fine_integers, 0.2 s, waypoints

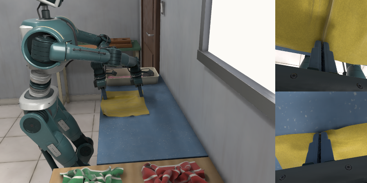R 498 130 815, 20 1 -98, 0 -100 -1, 3. L 281 116 815, 15 0 -99, -2 -100 0, 3. Base. Camera 324 -1369 1428, 9 93 -37, 99 -11 -2
49834,13005,81541,-31142,76,-3181,272,28056,11620,81521,-31321,247,-2354,271,0,0,0

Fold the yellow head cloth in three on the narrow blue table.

49952,10092,83923,-30974,98,-3194,553,28078,8991,83997,-31095,124,-2234,528,3,-1,-1
